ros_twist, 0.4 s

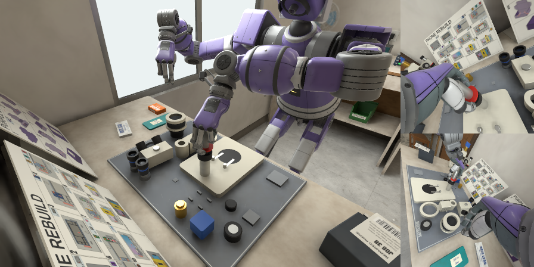R 446 -310 218, 0 0 -100, 76 65 0, 4, tips 15 37 125, 24 56 125, 6 57 125, -10 40 66. L 571 1 138, 0 1 -100, -96 -26 -1, 40, tips 15 -18 124, 23 -73 125, 6 -74 126, -10 -43 56. Base. Camera 932 361 514, -58 -60 -55, -72 69 -1

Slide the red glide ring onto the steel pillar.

right_twist: {linear: {x: 0.000, y: 0.000, z: 0.000}, angular: {x: 0.00, y: 0.00, z: 0.00}}
right_gripper: {position: 0.004}
right_thumb: {thumb_x: 0.000, thumb_y: 0.000, thumb_z: 0.000}
right_index: {index_x: 0.000, index_y: 0.000, index_z: 0.000}
right_middle: {middle_x: 0.000, middle_y: 0.000, middle_z: 0.000}
right_ring: {ring_x: 0.000, ring_y: 0.000, ring_z: 0.000}
left_twist: {linear: {x: 0.000, y: 0.000, z: -0.030}, angular: {x: 0.00, y: 0.00, z: 0.00}}
left_gripper: {position: 0.024}
left_thumb: {thumb_x: 0.000, thumb_y: 0.000, thumb_z: 0.000}
left_index: {index_x: 0.000, index_y: 0.000, index_z: 0.000}
left_middle: {middle_x: 0.000, middle_y: 0.000, middle_z: 0.000}
left_ring: {ring_x: 0.000, ring_y: 0.000, ring_z: 0.000}
cmd_vel: {linear: {x: 0.000, y: 0.000}, angular: {z: 0.000}}
